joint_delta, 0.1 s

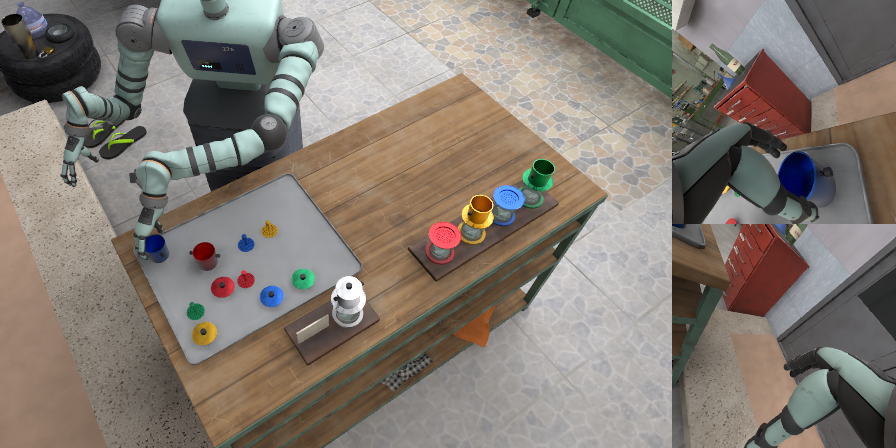R joints 14 22 21 137 64 -132 66, 425 -368 794, 0 0 -100, 94 -33 0, 81, tips 13 -10 103, 18 89 104, 3 90 105. L joints 93 16 -65 62 69 -83 81, 657 -78 830, 0 0 -100, -98 18 0, 68, tips 13 0 105, 17 -81 106, 3 -80 106. Torso joints 148. Base. Camera 1320 473 1961, -57 -7 -82, -12 99 0

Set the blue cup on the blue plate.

R500500501501501499501500 L492496479491488528500493t500495500i500502500m500504500
